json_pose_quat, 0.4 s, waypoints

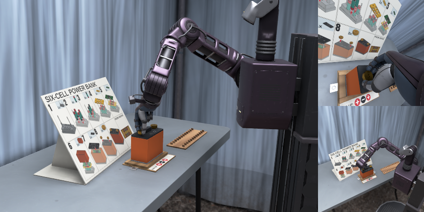R 458 43 127, -1 0 -100, 40 -91 0, 24, tips 13 21 104, 20 57 105, 6 59 105, -9 35 47, -18 35 43. Base. Camera 356 1251 505, 4 -97 -23, -100 -4 3
{"arm": {"position": [0.458, 0.043, 0.127], "rotation": [0.001, -0.978, -0.207, 0.003], "gripper": 0.024, "thumb": [0.013, 0.021, 0.104], "index": [0.020, 0.057, 0.105], "middle": [0.006, 0.059, 0.105], "ring": [-0.009, 0.035, 0.047], "little": [-0.018, 0.035, 0.043]}, "base": [0.000, 0.000, 0.000]}

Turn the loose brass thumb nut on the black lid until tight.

{"arm": {"position": [0.458, 0.042, 0.126], "rotation": [0.004, -0.833, -0.553, 0.002], "gripper": 0.026, "index": [0.020, 0.059, 0.105], "ring": [-0.009, 0.034, 0.047]}}
